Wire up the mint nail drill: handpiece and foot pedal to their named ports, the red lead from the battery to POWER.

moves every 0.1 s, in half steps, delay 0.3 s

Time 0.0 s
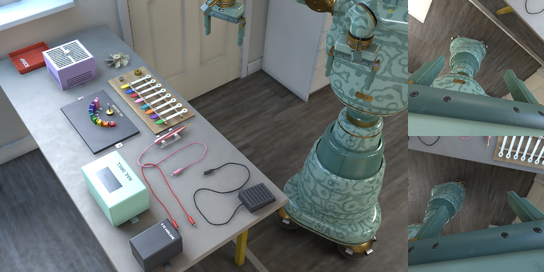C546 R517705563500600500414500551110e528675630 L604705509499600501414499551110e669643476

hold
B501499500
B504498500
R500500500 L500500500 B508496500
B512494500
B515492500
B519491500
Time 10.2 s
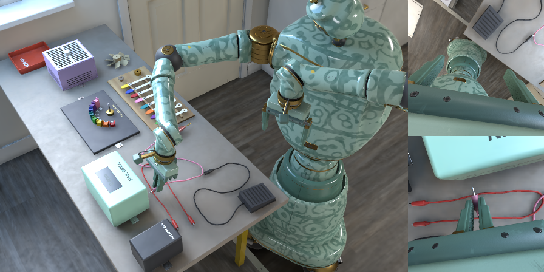C546 R463787471481597486441500580010e471714549 L557732480499600501414499552110e620661446

R491500495
R494500494
R493498496
R493498496
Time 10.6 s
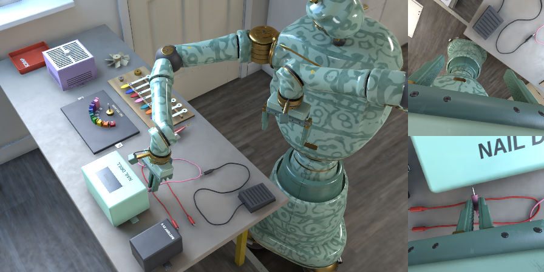C546 R459787471481597486441500580010e471715550 L557732480499600501414499552110e620661446

R494498494
hold
hold
hold
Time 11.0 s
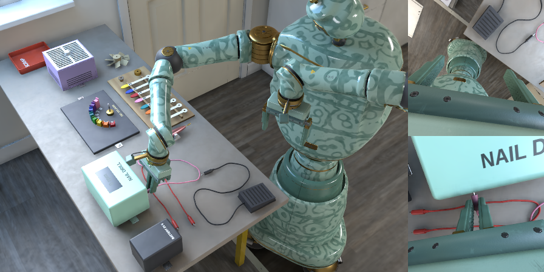C546 R458787470481597486440500580010e471715548 L557732480499600501414499552110e620661446

R493500496
R486500491499500502500e502494488
R485500489
R483500488497500503500
hold
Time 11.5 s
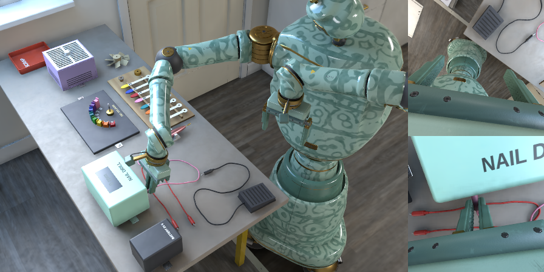C546 R457787469481597486441500580010e471715548 L558732480499600501414499552110e620661446

hold
hold
R493498496
R496498499499500502500
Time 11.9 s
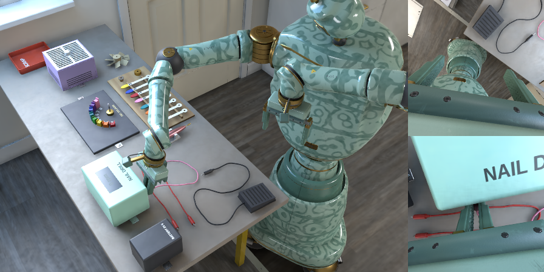C546 R456787468481597485440500580010e472715546 L558732480499600501414499552110e620661446

R500498500
R501498503500500500500
hold
hold
hold
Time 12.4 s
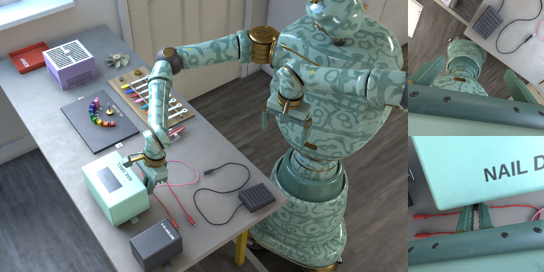C546 R456787468481597486440500580010e471714546 L557732480500600501414499552110e620661446

hold
R502498501500502500516
hold
R501498503500500500500
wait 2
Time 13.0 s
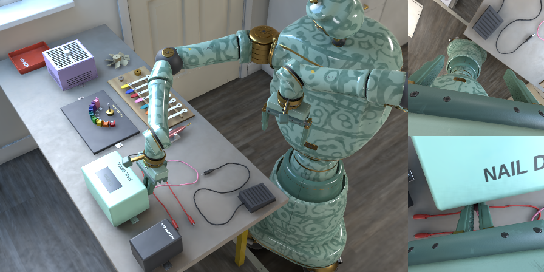C546 R456787468481597486441500580022e471714546 L557732480500600501414499552110e620661446

hold
R507488504500500500503
R516478509
R533468521500502500500
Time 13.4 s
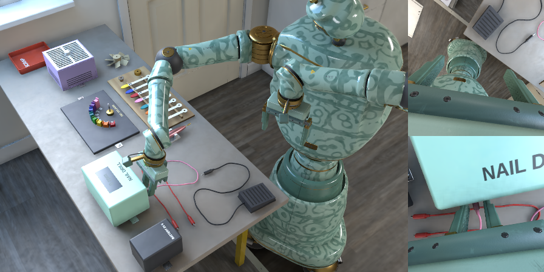C546 R456787469481597486441500580026e471714547 L557732480500600501414499552110e620661446

R551466530501502498500
R571474541501504496500
R586486547504506495500
R592492549504506495500
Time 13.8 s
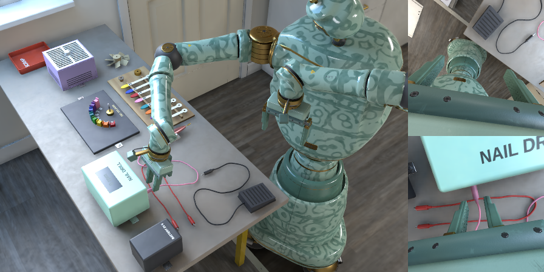C546 R461782472481597486441500581029e471712549 L557732480500600501414499552110e620661446

R593496550504506495500
R595502550504506495500
R593508550504506495500
R592518549504504493500
